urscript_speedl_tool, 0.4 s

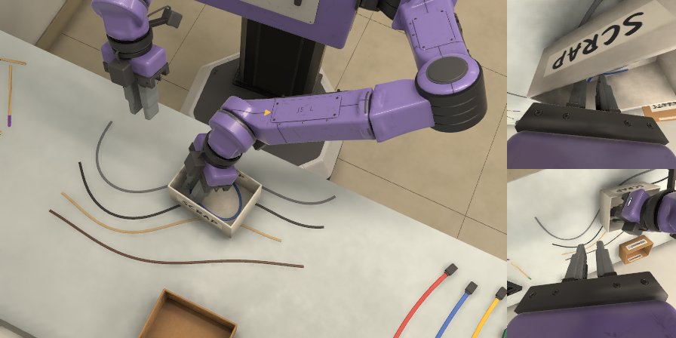R -139 993 497, 7 92 -39, 85 -26 -46, 20. L -57 1147 401, -37 90 -24, 33 -12 -94, 20. Camera 1979, 4 93 36, 100 -5 0

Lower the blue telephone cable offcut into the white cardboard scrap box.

speedl(in_tool([0.000, 0.000, 0.000, 0.00, 0.00, 0.00]), a=5) # right
rq_move(201) # right
speedl(in_tool([0.010, 0.013, -0.016, 0.00, 0.00, 0.00]), a=5) # left
rq_move(201) # left
